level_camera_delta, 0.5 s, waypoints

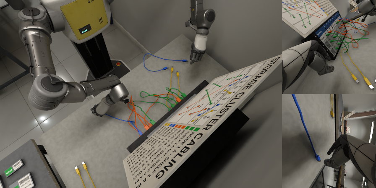R -283 880 263, -64 71 31, -43 0 -90, 10, tips 15 32 134, 16 70 136, 7 47 80, -11 43 71. L 299 749 526, -7 97 -24, 11 25 96, 11, tips 15 -31 134, 16 -70 135, 7 -47 80, -11 -43 71. Base. Camera 941, -1 93 38, 100 1 0

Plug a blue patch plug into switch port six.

R489549511500502500504t499498500i499502500r500500500 L500500500500500500501t500500500i500500501m500500499r500500499 B500500500
